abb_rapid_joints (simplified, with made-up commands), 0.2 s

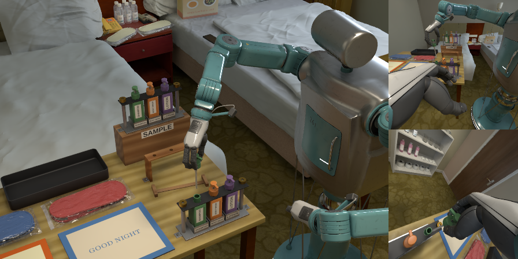R joints 114 17 -102 76 91 -53 28, 606 -4 280, 0 0 -100, 81 59 0, 24, tips 16 28 124, 24 66 125, 7 67 125. L joints 81 72 -69 87 136 -89 -30, 401 321 252, -56 -32 -77, -50 86 0, 58, tips 15 -10 124, 24 -83 125, 7 -83 125. Torso joints 285. Base. Camera 1083 1096 1220, -33 -76 -56, -92 40 -1
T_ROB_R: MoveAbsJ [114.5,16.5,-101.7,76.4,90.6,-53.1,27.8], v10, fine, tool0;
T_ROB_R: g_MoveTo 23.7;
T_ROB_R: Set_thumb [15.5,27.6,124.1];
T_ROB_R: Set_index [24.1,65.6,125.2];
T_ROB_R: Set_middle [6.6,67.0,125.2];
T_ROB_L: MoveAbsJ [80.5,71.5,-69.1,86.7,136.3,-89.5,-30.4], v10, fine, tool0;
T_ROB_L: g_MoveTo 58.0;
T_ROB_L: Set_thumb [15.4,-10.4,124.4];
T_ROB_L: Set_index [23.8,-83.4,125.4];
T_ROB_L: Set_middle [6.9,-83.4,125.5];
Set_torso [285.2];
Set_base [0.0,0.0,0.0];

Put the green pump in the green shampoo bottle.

T_ROB_R: MoveAbsJ [113.4,16.3,-101.9,76.5,89.6,-51.9,28.0], v50, fine, tool0;
T_ROB_R: g_MoveTo 9.3;
T_ROB_R: Set_thumb [16.5,39.6,121.1];
T_ROB_R: Set_index [22.7,57.4,123.0];
T_ROB_R: Set_middle [5.6,61.0,123.2];
T_ROB_L: MoveAbsJ [80.5,71.6,-69.0,86.7,136.4,-89.5,-30.4], v10, fine, tool0;
T_ROB_L: g_MoveTo 58.4;
T_ROB_L: Set_thumb [15.5,-10.1,124.3];
T_ROB_L: Set_index [23.7,-83.8,125.3];
T_ROB_L: Set_middle [6.9,-83.6,125.5];
Set_base [0.1,0.0,0.0];
